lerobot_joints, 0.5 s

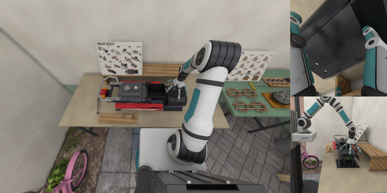R joints 12 35 106 1 38 -12, 571 -107 161, 1 1 -100, 100 -1 1, 158, tips 0 -119 127, 91 -28 143, 68 94 130, -69 95 129, -95 -28 141. Torso joints 713. Base. Head 0 57. Camera 13 186 906, 54 0 -84, 0 -100 0
{"j1.pos": 12.1, "j2.pos": 35.4, "j3.pos": 106.0, "j4.pos": 0.7, "j5.pos": 38.2, "j6.pos": -12.4, "grip.pos": 100, "thumb_x.pos": 0.0, "thumb_y.pos": -118.6, "thumb_z.pos": 127.0, "index_x.pos": 91.5, "index_y.pos": -28.0, "index_z.pos": 143.3, "middle_x.pos": 68.2, "middle_y.pos": 94.3, "middle_z.pos": 129.9, "ring_x.pos": -68.8, "ring_y.pos": 94.7, "ring_z.pos": 129.5, "little_x.pos": -95.1, "little_y.pos": -28.4, "little_z.pos": 141.4, "t1.pos": 713.2, "forward.pos": 0.0, "left.pos": 0.0, "turn_left.pos": 0.0, "pan.pos": 0.1, "tilt.pos": 57.0}

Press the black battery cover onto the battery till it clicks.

{"j1.pos": 12.4, "j2.pos": 36.2, "j3.pos": 106.3, "j4.pos": 1.7, "j5.pos": 36.8, "j6.pos": -13.5, "grip.pos": 100, "thumb_x.pos": 0.0, "thumb_y.pos": -118.2, "thumb_z.pos": 127.1, "index_x.pos": 77.7, "index_y.pos": -26.2, "index_z.pos": 148.4, "middle_x.pos": 68.3, "middle_y.pos": 94.9, "middle_z.pos": 129.1, "ring_x.pos": -69.3, "ring_y.pos": 95.3, "ring_z.pos": 128.8, "little_x.pos": -82.0, "little_y.pos": -26.5, "little_z.pos": 147.0, "t1.pos": 713.3, "forward.pos": 0.1, "left.pos": 0.2, "turn_left.pos": 0.0, "pan.pos": 0.0, "tilt.pos": 57.1}
